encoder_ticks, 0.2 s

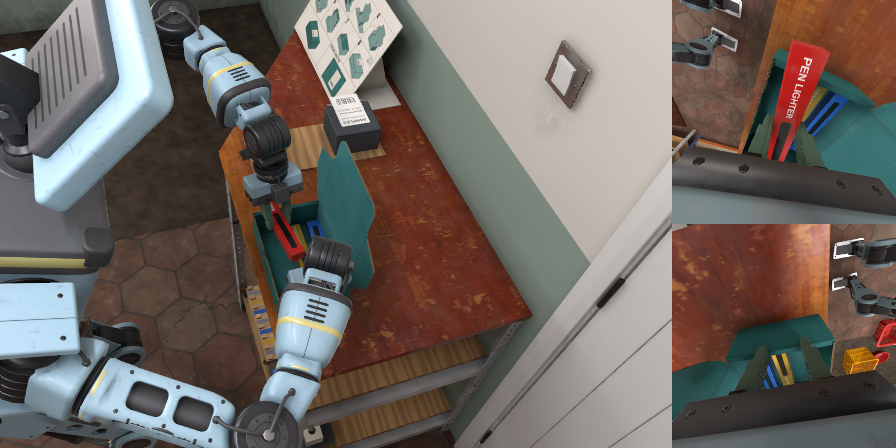R joints 93 35 -71 98 81 -84 -31, 511 -116 86, 0 27 -96, -100 -1 0, 45. L joints 122 29 -105 103 95 -63 -8, 487 59 115, 4 -24 -97, 99 16 0, 29. Torso joints 422. Base. Camera 286 -687 1120, 25 56 -79, 94 -32 8
3103,2446,1235,3166,2967,1089,1691,45,3431,2376,853,3218,3133,1328,1953,29,422,0,0,2048

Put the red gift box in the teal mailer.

3101,2443,1231,3160,2965,1089,1692,45,3415,2306,868,3162,3155,1324,1874,27,422,0,0,2048
